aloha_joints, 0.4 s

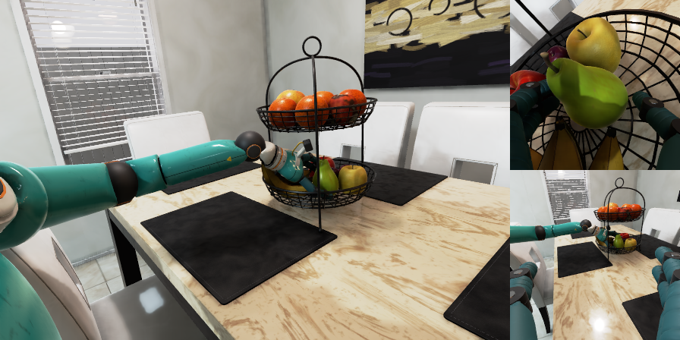R joints 49 52 27 119 117 -71 64, 465 -193 1059, 28 96 -7, 96 -29 0, 126, tips 0 -75 146, 12 74 147, -12 74 147. L joints 74 68 -31 81 -117 41 -112, 768 332 851, 81 -23 -53, -51 -72 -47, 82, tips 0 51 146, 12 -48 147, -12 -48 147. Torso joints 335. Camera 188 -160 1120, 56 77 -29, 79 -61 -8
[1.284, 1.180, -0.538, 1.417, -2.042, 0.719, -1.955, 0.65, 0.000, 0.051, 0.146, 0.012, -0.048, 0.147, -0.012, -0.048, 0.147, 0.862, 0.910, 0.478, 2.082, 2.034, -1.238, 1.109, 1.00, 0.000, -0.075, 0.146, 0.012, 0.074, 0.147, -0.012, 0.074, 0.147, 0.335]

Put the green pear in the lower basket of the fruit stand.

[1.262, 1.181, -0.531, 1.423, -2.041, 0.654, -2.000, 0.65, 0.000, 0.050, 0.146, 0.012, -0.049, 0.146, -0.012, -0.050, 0.146, 0.862, 0.910, 0.479, 2.082, 2.034, -1.238, 1.108, 1.00, 0.000, -0.075, 0.146, 0.012, 0.074, 0.147, -0.012, 0.074, 0.147, 0.335]
